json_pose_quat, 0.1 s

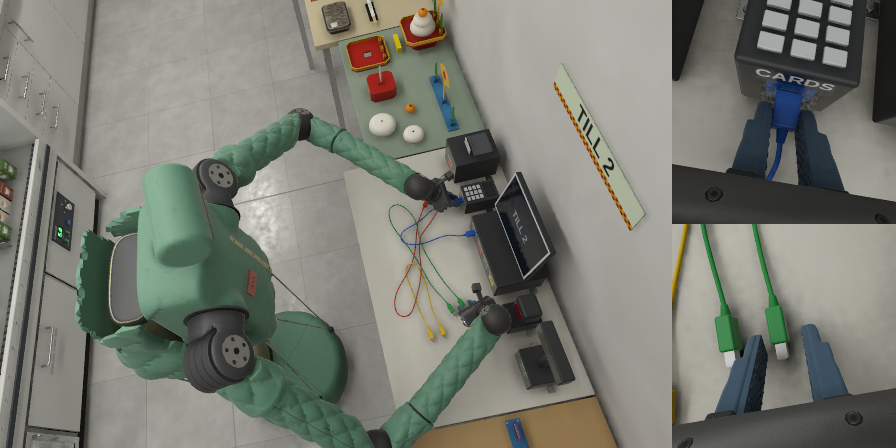R 758 -104 873, -18 50 -85, 95 32 -1, 29. L 830 274 896, 65 0 -76, 0 -100 0, 19. Base. Camera 479 -550 2468, -5 47 -88, 97 -17 -15
{"right": {"position": [0.758, -0.104, 0.873], "rotation": [0.227, -0.559, -0.781, -0.159], "gripper": 0.029}, "left": {"position": [0.830, 0.274, 0.896], "rotation": [0.002, -0.937, 0.001, -0.349], "gripper": 0.019}, "base": [0.000, 0.000, 0.000]}

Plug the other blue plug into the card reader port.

{"right": {"position": [0.754, -0.103, 0.871], "rotation": [0.226, -0.559, -0.782, -0.160]}, "left": {"position": [0.805, 0.272, 0.933], "rotation": [0.002, -0.934, 0.000, -0.358], "gripper": 0.034}}
